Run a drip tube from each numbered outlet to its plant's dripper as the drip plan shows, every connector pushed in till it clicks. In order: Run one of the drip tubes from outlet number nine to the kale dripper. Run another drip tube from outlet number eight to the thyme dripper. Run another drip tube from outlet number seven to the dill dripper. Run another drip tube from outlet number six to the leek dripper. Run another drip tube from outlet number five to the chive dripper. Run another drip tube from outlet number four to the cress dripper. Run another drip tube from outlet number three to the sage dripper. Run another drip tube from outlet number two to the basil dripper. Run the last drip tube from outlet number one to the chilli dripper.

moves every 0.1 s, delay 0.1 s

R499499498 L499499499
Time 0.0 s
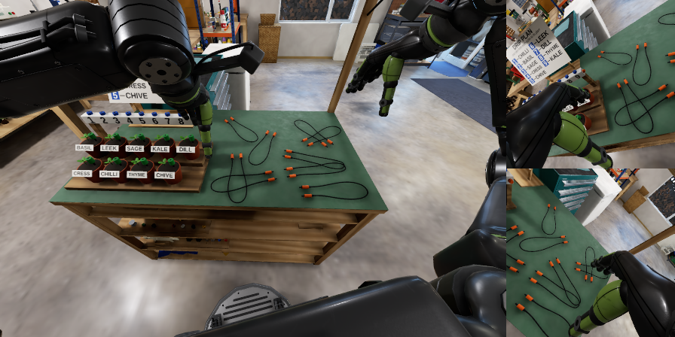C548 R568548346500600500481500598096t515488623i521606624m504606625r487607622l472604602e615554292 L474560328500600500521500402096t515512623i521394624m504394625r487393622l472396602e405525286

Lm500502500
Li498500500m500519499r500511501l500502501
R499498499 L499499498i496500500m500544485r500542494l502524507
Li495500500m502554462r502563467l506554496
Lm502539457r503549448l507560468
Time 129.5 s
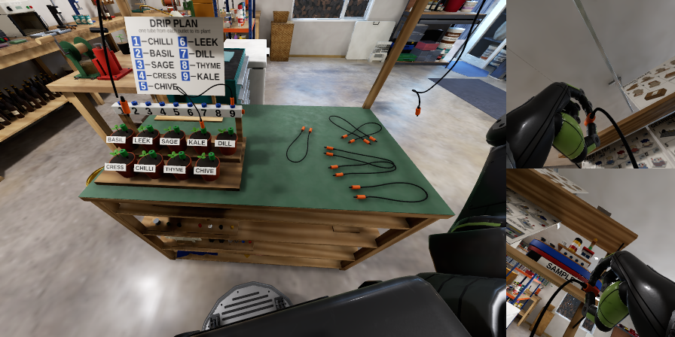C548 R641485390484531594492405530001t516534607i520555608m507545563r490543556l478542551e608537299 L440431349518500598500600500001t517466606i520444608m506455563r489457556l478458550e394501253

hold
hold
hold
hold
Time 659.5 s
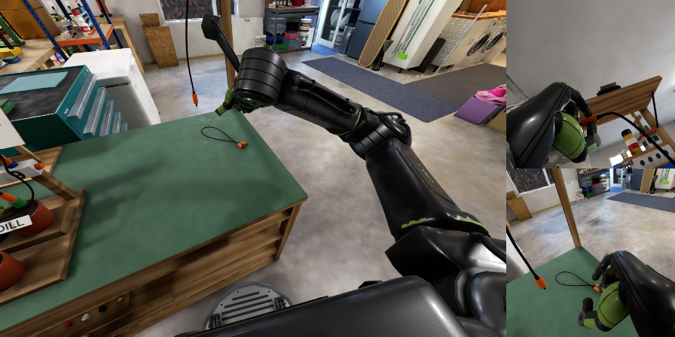C548 R483558357438571534548500588019t516523606i517571608m506543574r490540566l478539559e568559322 L445441368506500600500600500002t518466606i518444608m506455562r490457556l478458551e402505268

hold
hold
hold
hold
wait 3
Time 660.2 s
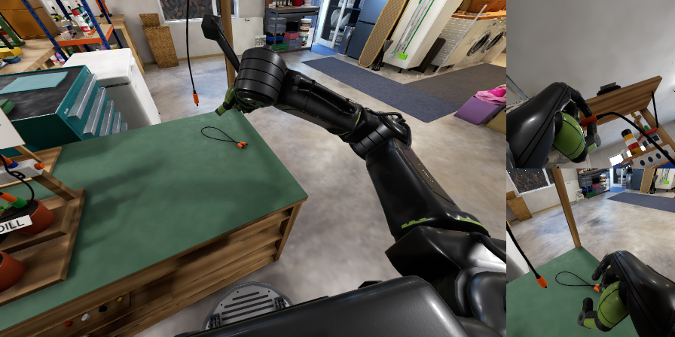C548 R483558357438571534548500588019t516523606i517571608m506543574r490540566l478539559e568559322 L445441368506500600500600500002t518466606i518444608m506455562r490457556l478458551e402505268

R483501507499500501500
R467502515498500502500e472497504
R460503518498500503500e469496504
R463503517499500503500
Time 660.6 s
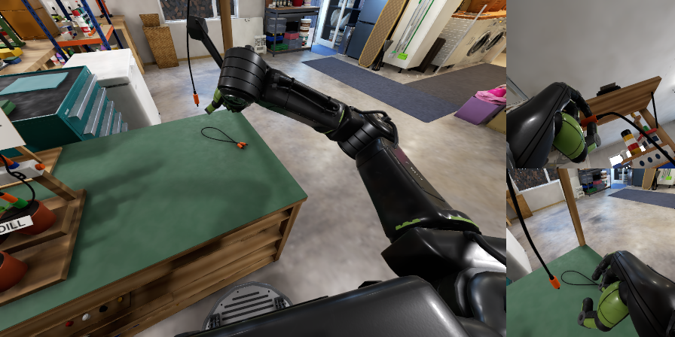C548 R474559361437570532548503588019t516523606i517571608m506543574r490540566l478539559e562559323 L445441368506500600500600500002t518466606i518444608m506455562r490457556l478458551e401506268

R477502509
hold
hold
R502499499500500501500
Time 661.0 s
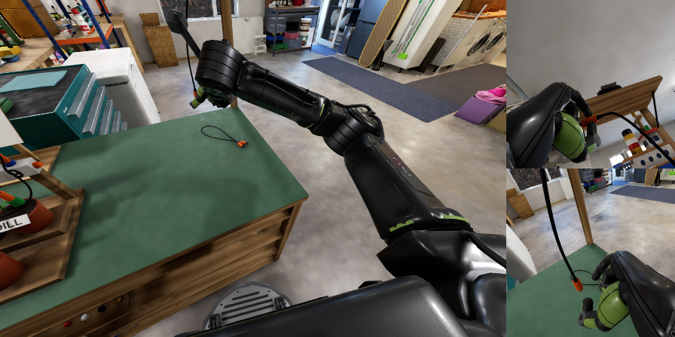C548 R466558365435569532547504588019t516523606i517571608m506543574r490540566l478539559e554556324 L445440367506500600500600500002t518466606i518444608m506455562r490457556l478458551e403505268

hold
hold
hold
R501499499
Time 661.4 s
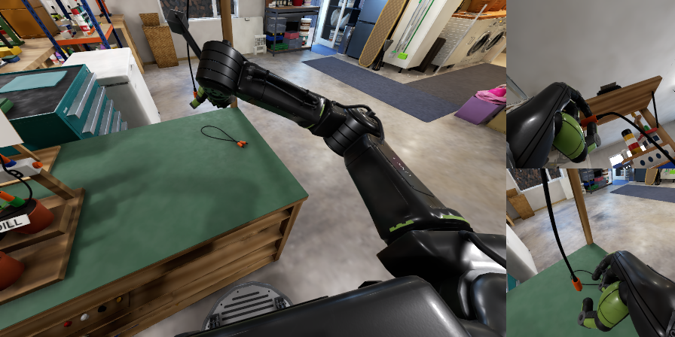C548 R466559365435569531547505588019t516523606i517571608m506543574r490540566l478539559e554556324 L445440368506500600500600500002t518466606i518444608m506455562r490457556l478458551e402505268

hold
hold
hold
R494498504503500500500 Le496498502
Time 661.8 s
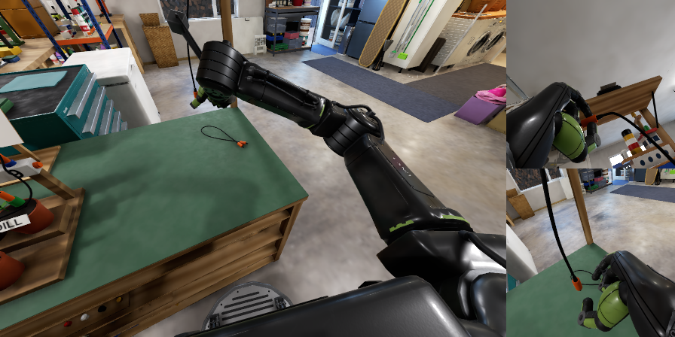C548 R466559365435569531547505588019t516523606i517571608m506543574r490540566l478539559e554556324 L445440368506500600500600500002t518466606i518444608m506455562r490457556l478458551e402505268

R488498508506500500500
R487498508
R490500505
R495497502
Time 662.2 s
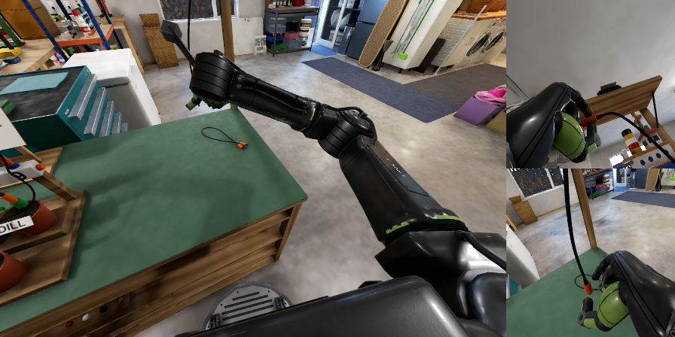C548 R461560369435567535547500588019t516523606i517571608m506543574r490540566l478539559e551557324 L445442368506500600500600500002t518466606i518444608m506455562r490457556l478458551e401506268

hold
R501498498
hold
hold
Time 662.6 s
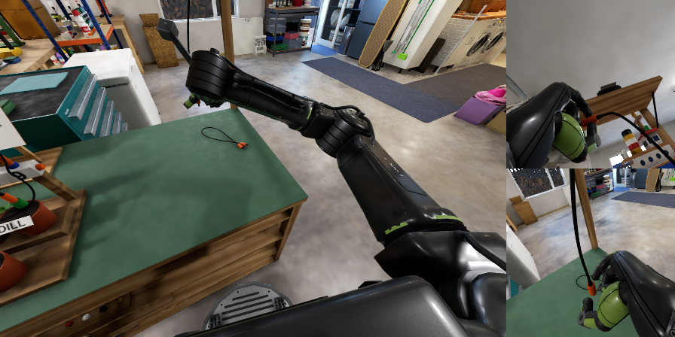C548 R460560369435567535547500588019t516523606i517571608m506543574r490540566l478539559e549557324 L445442368506500600500600500002t518466606i518444608m506455562r490457556l478458551e401506268

hold
Rt501505500i501495500
R501499499
Ri501495500
